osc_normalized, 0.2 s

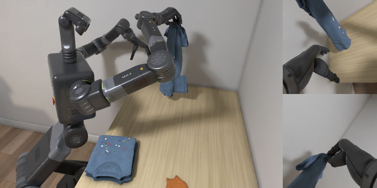R 594 19 504, 75 17 -64, 62 13 77, 0, tips 16 36 125, 21 51 126, 5 50 127, -12 47 122, -28 49 109. L 464 181 264, 1 0 -100, -93 37 -1, 96, tips 15 12 123, 21 -106 124, 4 -106 125, -13 -107 122, -28 -104 102. Base. Camera -55 -959 791, 35 77 -54, 91 -42 -1

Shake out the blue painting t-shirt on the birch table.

[0.012, 0.023, -0.042, 0.006, 0.002, 0.006, 1.00, 0.000, 0.000, 0.000, 0.000, 0.000, 0.000, 0.000, 0.000, 0.000, 0.000, 0.000, 0.000, 0.000, 0.000, 0.000, -0.037, 0.013, -0.003, 0.004, 0.009, -0.023, -1.00, 0.000, 0.000, 0.000, 0.000, 0.000, 0.000, 0.000, 0.000, 0.000, 0.000, 0.000, 0.000, 0.000, 0.000, 0.000, 0.000, 0.000, 0.000]
